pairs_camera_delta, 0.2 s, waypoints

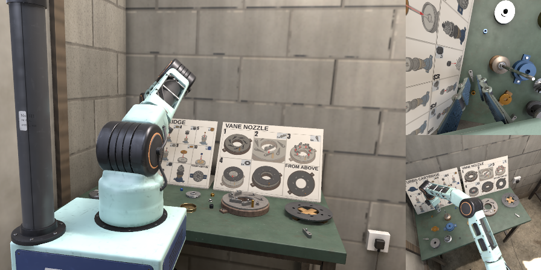R -221 140 1323, -3 98 18, 25 18 -95, 21. Base. Camera 452, 4 -98 -17

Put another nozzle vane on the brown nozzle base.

position x=-11 y=+18 z=+8 rotation rx=+0.0 ry=+0.8 rz=+0.5 grip=+1
